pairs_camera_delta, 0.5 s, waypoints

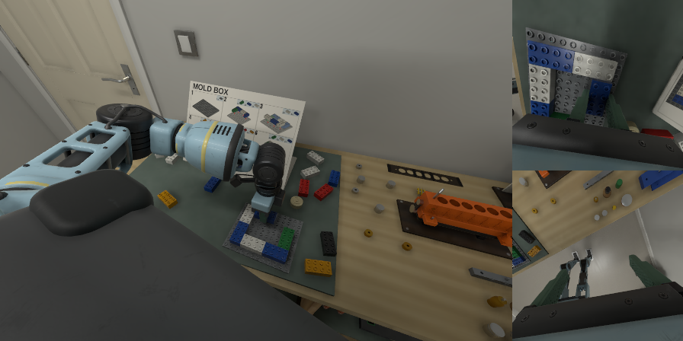R 445 167 163, 0 70 71, 84 39 -38, 110. L 29 129 610, -1 70 71, 38 -66 65, 30. Base. Head 33 45. Camera 565, 0 -71 -71

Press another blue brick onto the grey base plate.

R: position x=+0 y=+0 z=+0 | L: position x=-1 y=+4 z=+4 rotation rx=+0.0 ry=+0.0 rz=+0.7 grip=-30 | base forward=+0 left=+0 turn_left=+0.0
